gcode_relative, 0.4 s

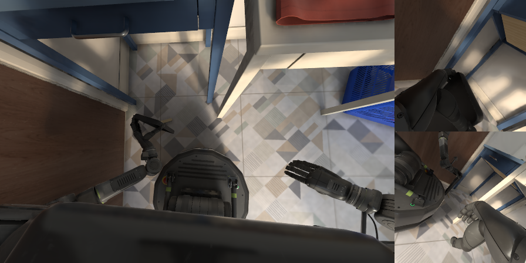R 200 -355 438, 8 19 -98, 38 90 21, 50, tips 15 14 124, 21 79 125, 4 79 125, -13 79 122, -27 82 110. L 382 276 347, 93 -21 -29, -23 -97 -1, 96, tips 15 26 116, 21 -117 117, 5 -116 120, -12 -115 117, -29 -110 98. Base. Head 5 55. Camera 301 5 970, 7 5 -100, 7 -100 -5

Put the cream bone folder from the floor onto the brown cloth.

T1 G91 G1 X0.6 Y-0.3 Z4.4 A0.1 B-0.2 C0.0 S50.1
T2 G91 G1 X0.9 Y-0.3 Z4.9 A0.1 B-0.2 C0.0 S96.0
